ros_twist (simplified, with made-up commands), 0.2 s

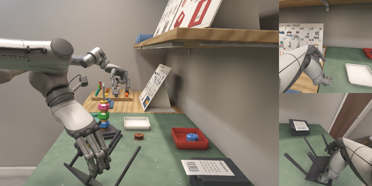R 455 -547 102, 21 7 -98, 31 -95 0, 84, tips 10 -1 134, 25 100 135, 6 100 136, -11 101 131. L 755 149 162, 7 -53 -84, -99 -12 0, 40, tips 12 -12 134, 16 -89 135, 7 -47 80, -11 -43 71. Base. Camera 352 -1077 360, 38 91 -18, 93 -38 3

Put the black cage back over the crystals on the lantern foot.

right_twist: {linear: {x: 0.060, y: 0.020, z: 0.016}, angular: {x: -0.17, y: 0.58, z: 0.11}}
right_gripper: {position: 0.069}
right_thumb: {thumb_x: 0.000, thumb_y: 0.000, thumb_z: 0.000}
right_index: {index_x: 0.000, index_y: 0.000, index_z: 0.000}
right_middle: {middle_x: 0.000, middle_y: 0.000, middle_z: 0.000}
right_ring: {ring_x: 0.000, ring_y: 0.005, ring_z: 0.000}
left_twist: {linear: {x: 0.000, y: 0.000, z: 0.000}, angular: {x: 0.00, y: 0.00, z: 0.00}}
left_gripper: {position: 0.040}
left_thumb: {thumb_x: 0.000, thumb_y: 0.000, thumb_z: 0.000}
left_index: {index_x: 0.000, index_y: 0.000, index_z: 0.000}
left_middle: {middle_x: 0.000, middle_y: 0.000, middle_z: 0.000}
left_ring: {ring_x: 0.000, ring_y: 0.000, ring_z: 0.000}
cmd_vel: {linear: {x: 0.000, y: 0.000}, angular: {z: 0.00}}
